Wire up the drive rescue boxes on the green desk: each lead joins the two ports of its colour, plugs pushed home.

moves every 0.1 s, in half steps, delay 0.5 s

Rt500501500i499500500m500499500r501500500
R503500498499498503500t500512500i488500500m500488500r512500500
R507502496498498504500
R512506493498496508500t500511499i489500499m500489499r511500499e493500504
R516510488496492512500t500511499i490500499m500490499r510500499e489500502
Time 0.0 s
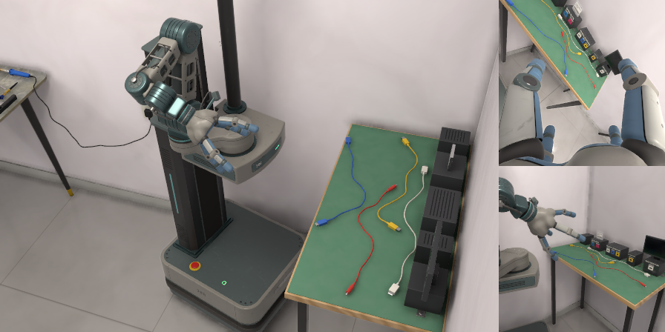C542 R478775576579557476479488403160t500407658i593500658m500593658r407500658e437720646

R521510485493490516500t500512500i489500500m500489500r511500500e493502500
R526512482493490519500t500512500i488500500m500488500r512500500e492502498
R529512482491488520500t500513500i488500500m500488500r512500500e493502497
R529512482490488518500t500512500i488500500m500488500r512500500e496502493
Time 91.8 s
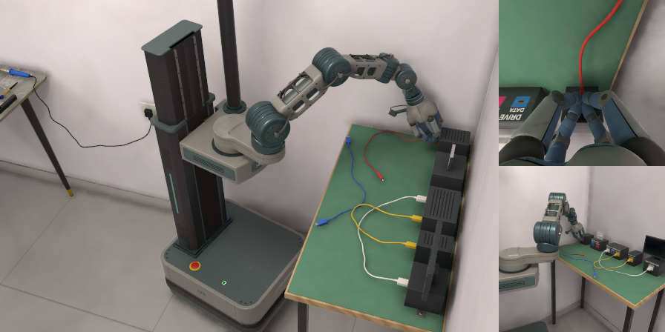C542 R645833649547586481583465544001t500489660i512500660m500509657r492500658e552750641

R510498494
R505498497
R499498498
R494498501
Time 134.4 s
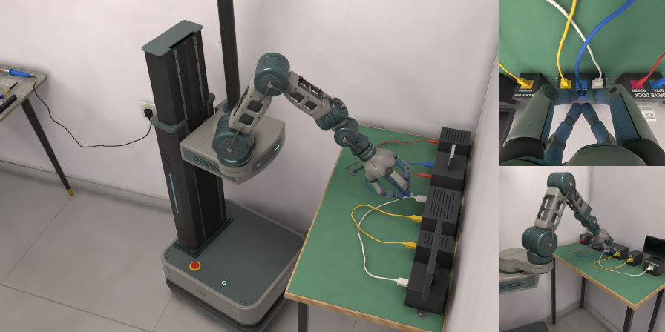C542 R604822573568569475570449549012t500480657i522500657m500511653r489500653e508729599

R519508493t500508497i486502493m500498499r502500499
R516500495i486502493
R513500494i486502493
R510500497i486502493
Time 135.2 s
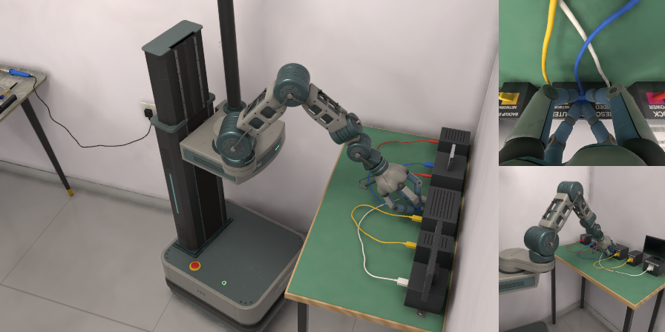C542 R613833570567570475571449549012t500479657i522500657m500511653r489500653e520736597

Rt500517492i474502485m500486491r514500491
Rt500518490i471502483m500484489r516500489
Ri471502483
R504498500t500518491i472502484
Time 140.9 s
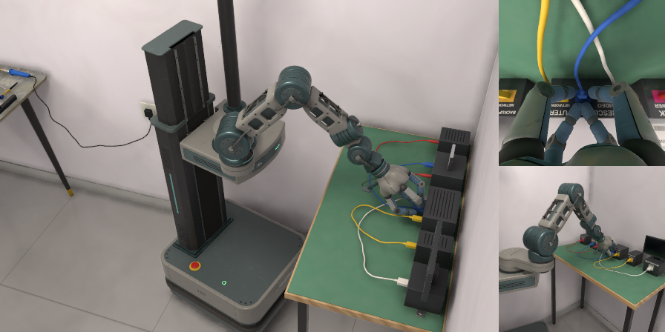C542 R615832569570566473569447550017t500471658i529500658m500508652r491500652e521738597

R431436525m500503500r497500500
R447450520
R463466516m500499500r501500500
R482484509
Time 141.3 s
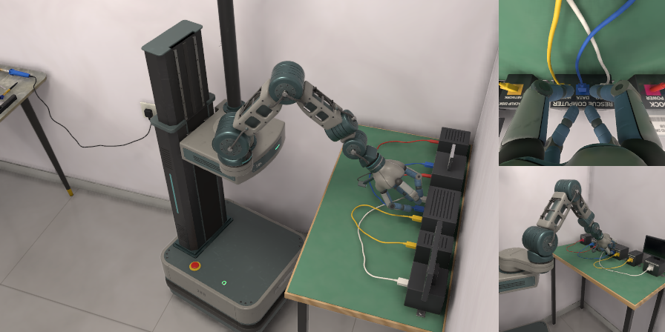C542 R610826571570566473569447550041t500466658i533500658m500526656r474500656e514733598

R494494501
hold
hold
hold
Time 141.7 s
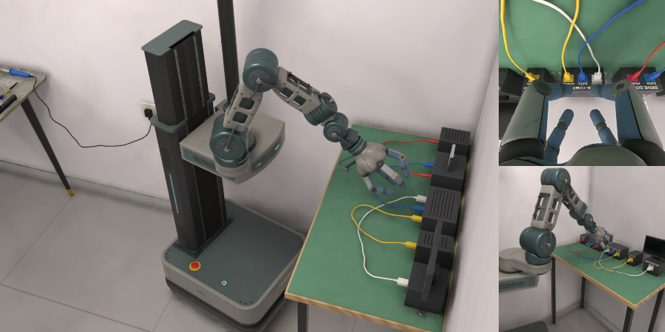C542 R596812576571565473568446550051t500466658i534500658m500535657r465500657e494723602

hold
hold
hold
hold
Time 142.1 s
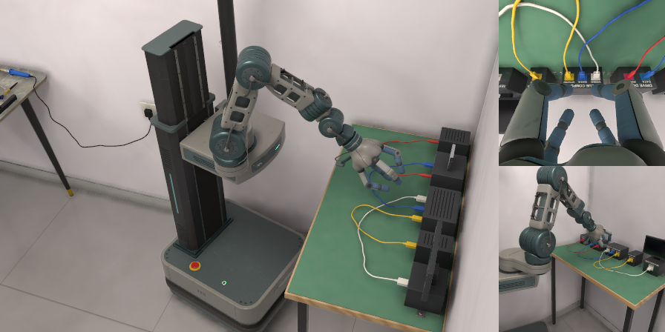C542 R594811577571565473568446550050t500466658i534500658m500534657r466500658e493723602

hold
hold
hold
hold
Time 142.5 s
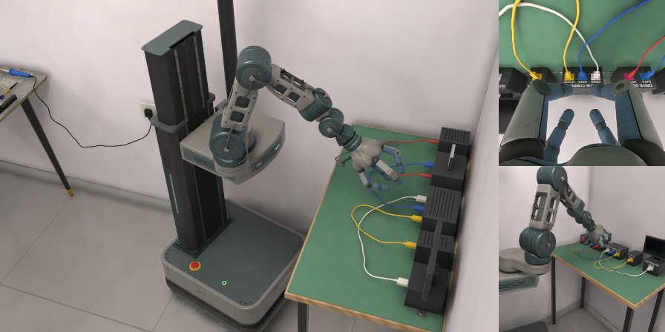C542 R594811577571566473568446550050t500466658i534500658m500534657r466500658e493723602

hold
hold
hold
hold
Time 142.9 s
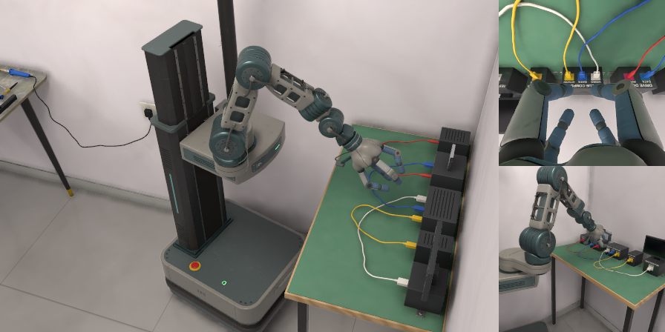C542 R594811577571566473568446550050t500466658i534500658m500534657r466500658e493723602

done
